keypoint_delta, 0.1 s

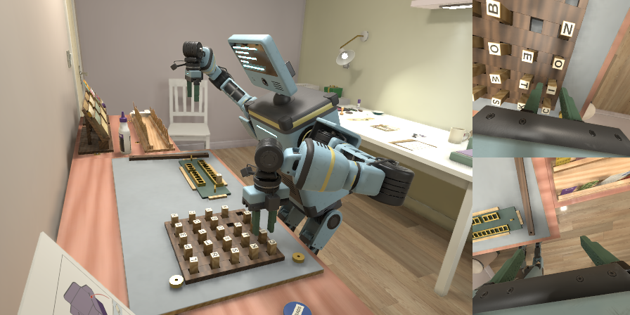R -191 252 1478, 0 100 0, -39 0 92, 110. L 92 462 717, 1 100 0, 92 0 38, 33. Base. Camera 1509, 2 35 94, 100 -4 0

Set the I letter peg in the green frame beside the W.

R500500500 L500512500 B500500500
